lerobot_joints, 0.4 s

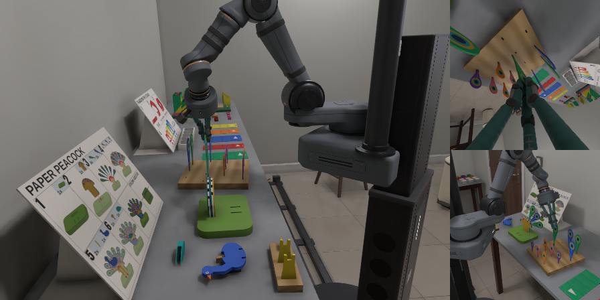R joints -44 -3 20 120 -58 62 109, 488 209 174, 34 -41 -85, 76 65 -1, 8. Torso joints 724. Base. Camera -268 940 476, 64 -70 -32, -75 -66 -4
{"j1.pos": -43.5, "j2.pos": -2.8, "j3.pos": 19.8, "j4.pos": 119.8, "j5.pos": -58.3, "j6.pos": 61.8, "j7.pos": 108.7, "grip.pos": 6, "t1.pos": 723.5, "forward.pos": 0.0, "left.pos": 0.0, "turn_left.pos": 0.0}

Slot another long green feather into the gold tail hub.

{"j1.pos": -50.3, "j2.pos": -9.1, "j3.pos": 11.9, "j4.pos": 118.1, "j5.pos": -56.2, "j6.pos": 78.3, "j7.pos": 75.6, "grip.pos": 4, "t1.pos": 723.5, "forward.pos": 0.1, "left.pos": -0.1, "turn_left.pos": 0.0}
